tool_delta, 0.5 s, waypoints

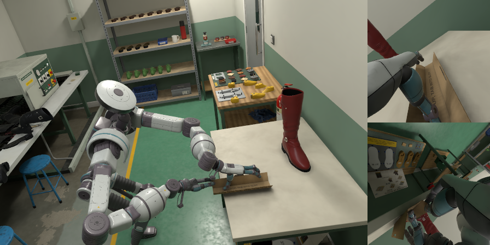R -20 1127 1241, 100 0 1, -1 52 86, 0, tips 22 49 153, 30 67 155, 6 66 155. L 150 1129 1207, 30 96 0, -95 30 -4, 119, tips 22 45 130, 30 -160 131, 6 -160 131. Base. Camera 1954, -8 49 87, 99 16 0

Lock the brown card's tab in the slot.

R502492502500499534500t503524490i499483493m501491496 L500498509504499500500t500498501i500500500m500500500 B500500500
